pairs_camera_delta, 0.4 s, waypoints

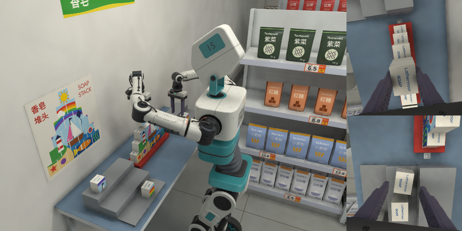R 32 -21 1920, 2 88 47, -83 -25 50, 66. L -191 14 1629, 2 88 47, -91 -18 38, 46. Base. Camera 1059, -2 -88 -48

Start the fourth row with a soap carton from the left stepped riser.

R: position x=+2 y=+35 z=+20 | L: position x=+0 y=+19 z=+9 rotation rx=+0.0 ry=+0.5 rz=+0.2 grip=-6 | base forward=+0 left=+0 turn_left=+0.0
